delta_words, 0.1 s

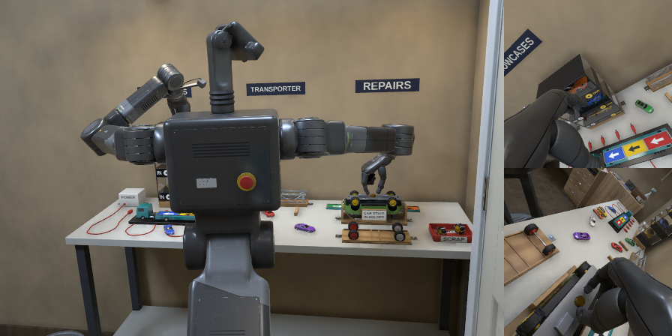R 416 557 1675, -1 100 1, -100 -1 -8, 13, tips 14 27 124, 16 66 125, 7 43 74, -10 40 66, -21 39 59. L -258 304 1731, 0 100 -1, -5 -1 -100, 96, tips 15 12 123, 21 -106 124, 4 -106 125, -13 -107 122, -28 -104 102. Base. Camera 669, -1 26 97, 100 5 0

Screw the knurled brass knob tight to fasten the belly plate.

R right 1 down 7 near 1 ccw 11 tipright 1 open 1t500501500i500500500m500500500r500500500l500500500 L up 1 near 1 tipaway 0 B500500500
